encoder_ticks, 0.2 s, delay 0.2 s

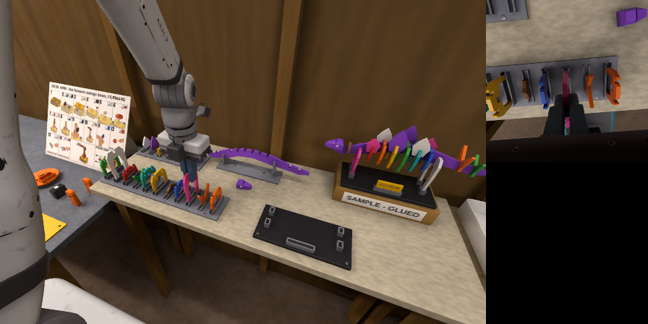R joints -15 24 123 0 33 15, 474 111 84, 0 0 -100, 0 -100 0, 5. Torso joints 505. Base. Camera 109 -178 471, 74 29 -61, 37 -93 1
1877,2322,3452,2050,2421,2218,5,505,0,0,2048

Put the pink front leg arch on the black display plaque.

1908,2238,3432,2050,2525,2187,0,505,0,0,2048
